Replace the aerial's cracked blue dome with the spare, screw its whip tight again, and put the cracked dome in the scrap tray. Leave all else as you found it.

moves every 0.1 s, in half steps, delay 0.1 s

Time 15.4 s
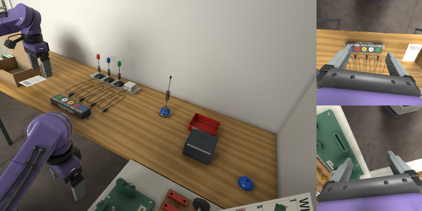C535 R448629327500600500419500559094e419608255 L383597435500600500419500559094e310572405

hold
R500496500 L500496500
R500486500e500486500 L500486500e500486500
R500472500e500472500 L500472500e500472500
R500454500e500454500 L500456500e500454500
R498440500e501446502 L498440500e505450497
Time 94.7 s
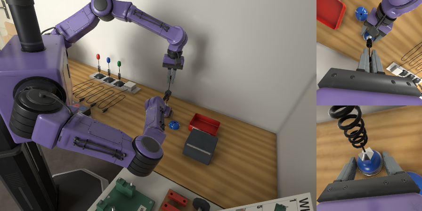C535 R526652457533564569590500457071e500602336 L526605455500600500402500520010e445532471

L500500500498662501500e506532547
L497500499498662501500
L498500501498662501500e507538544
L498500501500662500500
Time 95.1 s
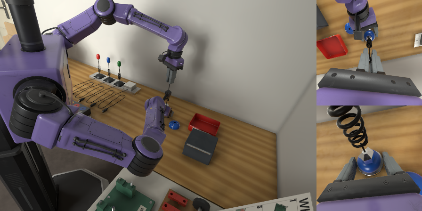C535 R526652457533564569590500457071e500602336 L526605455500600500451500587010e446536478

L500500500500660500500e507540536
L500500500500660500500
L500500500500660500500e508544533
L500500500500662500500
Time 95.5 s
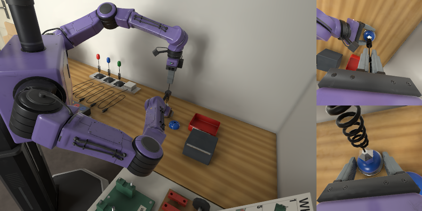C535 R526652457533564569590500457071e500602336 L526605455500600500543500590010e447543484

L498500501500662500500
L498500501500662500500e507544525
L498500501500662500500
L500500500498662501500
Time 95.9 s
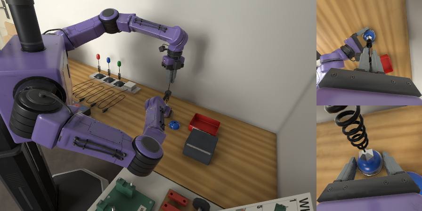C535 R526652457533564569590500457071e500602336 L526605455500600501593500537010e448548487

L500500500498662501500e508548516
L500500500500662500500
L500500500500662500500
L500500500500662500500e507544508
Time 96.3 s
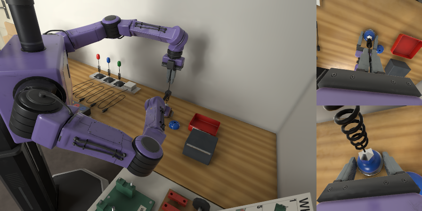C535 R526652457533564569590500457071e500602336 L526605455500600500589500454010e450555490

L500500500500662500500
L500500500498662501500e506550506
L500500500500662500500
L500500500500662500500
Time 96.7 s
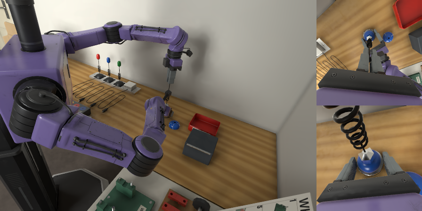C535 R526652457533564569590500457071e500602336 L526605455500600500513500401010e451563491

L500500500500662500500e508546497
L500500500498662501500
L500500500498662501500
L500500500498654501500e509544490
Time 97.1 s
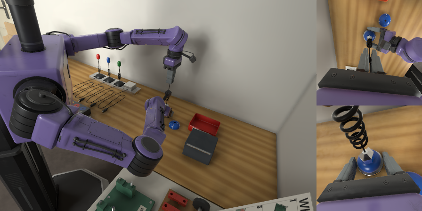C535 R526652457533564569590500457071e500603336 L526605455500600500434500425010e452569491

L500500500500614500500
L500500500500568500500
hold
hold
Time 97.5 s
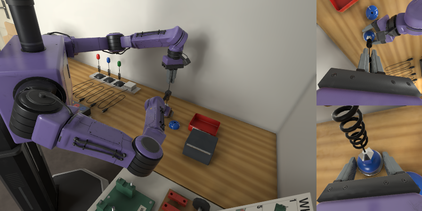C535 R526652457533564569590500457071e500603336 L526605455500600500407500464010e453573490

hold
hold
R500500500500500500517 L499500498500500500540
L499500498500500500540
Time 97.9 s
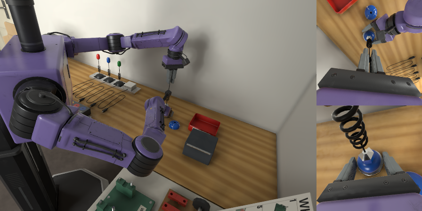C535 R526652457533564569590500457071e500603336 L526605455500600500406500466025e453574490

L500500500500500500535
hold
hold
hold
R499496496 L498496501
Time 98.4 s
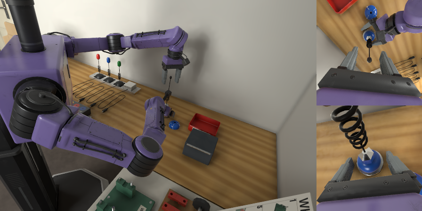C535 R527653457533564569590500457088e500603336 L526605455500600500406500466060e453574489

R491482482 L498474501
R483466464 L498448501
R479452452 L496426501
R483448447498504501500 L487418507
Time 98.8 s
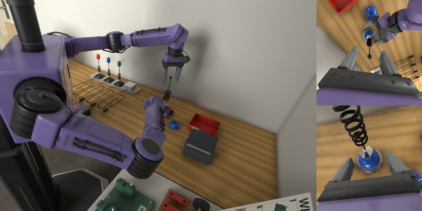C535 R525649453533564569590500457088e500601332 L526599455500600500406500466060e453570489

R500454436491514505500 L468428522
R522464424484526510500e502468457 L445442543
R536472406479538514500e502462459 L424460561e442482582
R543476395476544517500e500460460 L414474569e434492588
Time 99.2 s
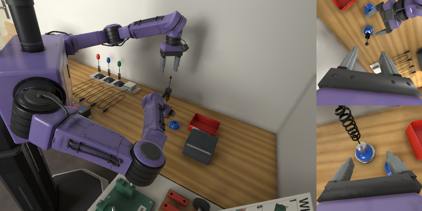C535 R526642442537569562585500448088e500596325 L519589460500600500406500466060e448563495

R540486399478544516500 L415486566
R532496412480538516500 L425492557
R521502439487526511500 L448498540
R511502466 L470500523
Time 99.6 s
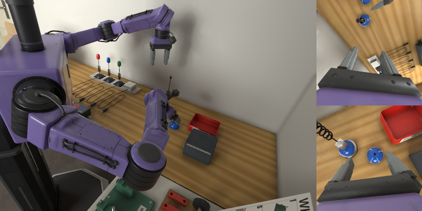C535 R531641429543577547574500433088e500591320 L508587468501600500406501466060e441563505

hold
hold
hold
hold
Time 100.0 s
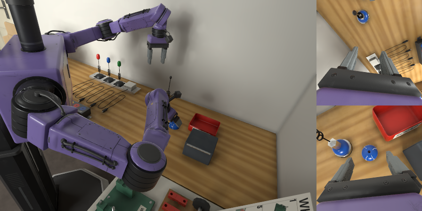C535 R532641426543579544571500430088e500590319 L506587470500600500406500466060e437563508

R510520511
R521540522
R530556530
R530560532
R527552528
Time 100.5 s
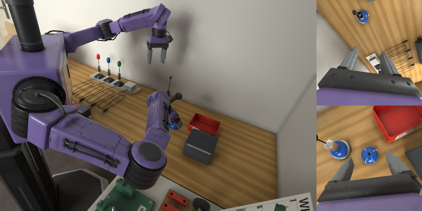C535 R535645428543579543571500430088e501592322 L506587470500600500406500466060e437563508

R519540523500500500500
R511524513
hold
R503504501
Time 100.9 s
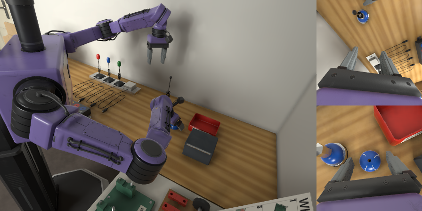C535 R538653432543579543571500430088e501595327 L506587470500600500406500466060e437563508

hold
hold
R500500500500500500460
R500500500500500500460
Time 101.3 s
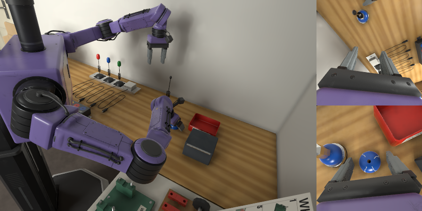C535 R539653432543579543571500430088e501596327 L506587470500600500406500466060e437563508

R500500500500500500460
R500500500500500500460
R500494500500500500490
R505474502500502500490
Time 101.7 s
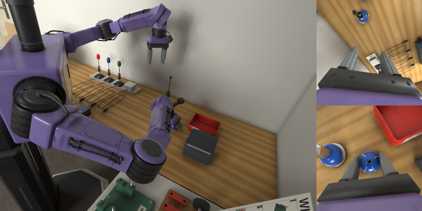C535 R539653432543579543571500430053e501596327 L506587470500600500406500466060e437563508

R517446507500506500490
R547424513500516500500
R583416517500526500500
R615422514500538500500e514470563
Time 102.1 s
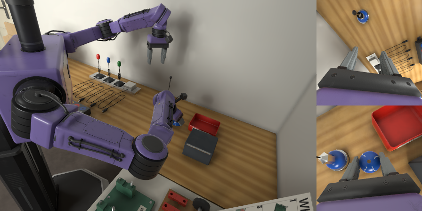C535 R542645434545579542568500427053e502593328 L506587470500600500406500466060e437563508

R636434506500546500500
R647450490500550500500
R647468477499550498500
R626490467499544498500
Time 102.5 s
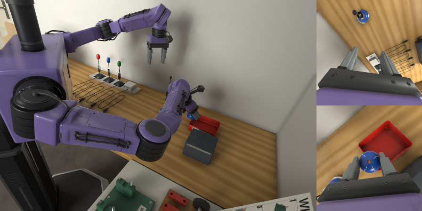C535 R563636434552580530549500413053e504588338 L506587470500600500406500466060e437563508

R600506466499536498500
R563512473
hold
R512506492
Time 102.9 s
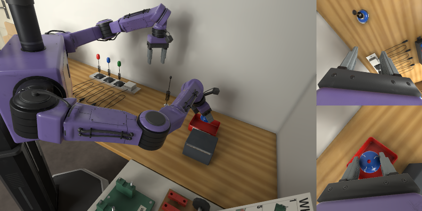C535 R578636430557580520533500406053e504587346 L506587470500600500406500466060e437563508

hold
R501502497500502500500
hold
R500500500
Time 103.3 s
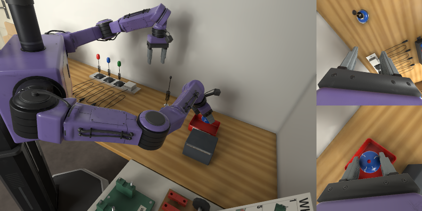C535 R578637429558579519532500405053e504587347 L506587470500600500406500466060e437563508

R500504500
R499524503
R498550505
R498570505
R498578505
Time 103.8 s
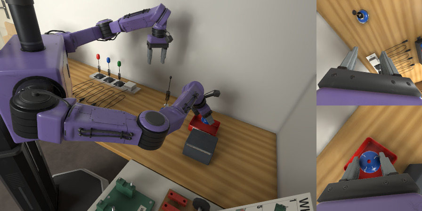C535 R578641430557580519531500405053e503589348 L506587470500600500406500466060e437563508

R498568505
R497550503
R497530503
hold
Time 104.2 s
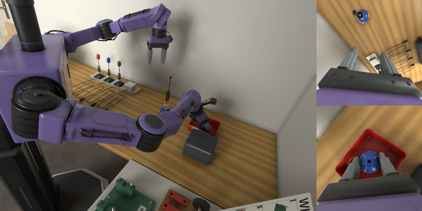C535 R578651430558580519531500405053e502594350 L506587470500600500406500466060e437563508

R498506501
hold
hold
hold
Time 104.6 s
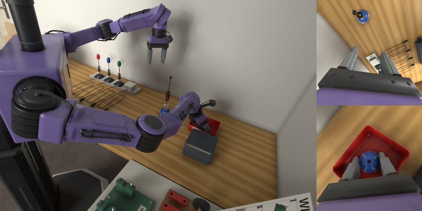C535 R578652430558579519531500405053e502594350 L506587470500600500406500466060e437563508

R500500500500500500517
hold
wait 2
R500486500
R500464500
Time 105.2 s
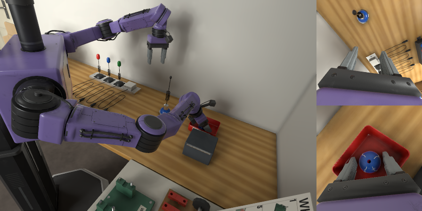C535 R578652430558579519531500405070e502594350 L506587470500600500406500466060e437563508

R497436499
R496412499
R487398494
R473396490e511458464
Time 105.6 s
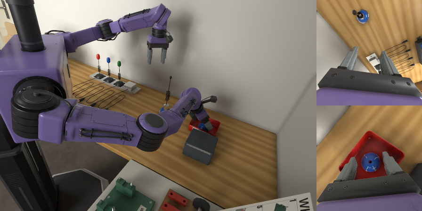C535 R578645430558579519531500405070e503590349 L506587470500600500406500466060e437563508

R459404487
R452418483
R459438485
R471464489
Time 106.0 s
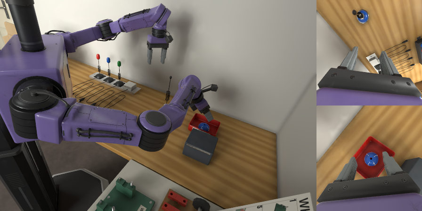C535 R572628429558579519532500405070e505583341 L506587470500600500406500466060e437563508

hold
R495496498
hold
hold
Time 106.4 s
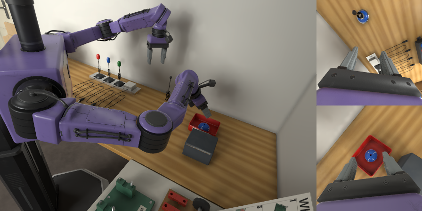C535 R569625428558579519531500405070e505582340 L506587470500600500406500466060e437563508

hold
hold
hold
hold
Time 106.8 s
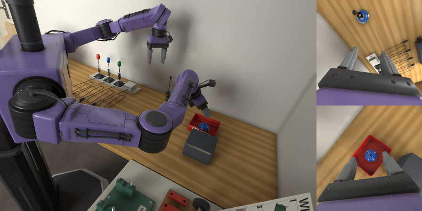C535 R569625428558579519531500405070e505582340 L506587470500600500406500466060e437563508

hold
hold
hold
hold
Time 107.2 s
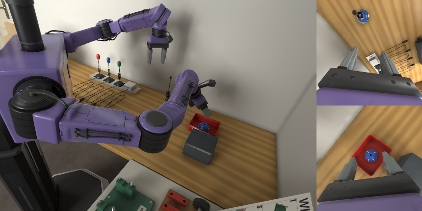C535 R569625428558579519531500405070e505582340 L506587470500600500406500466060e437563508

done
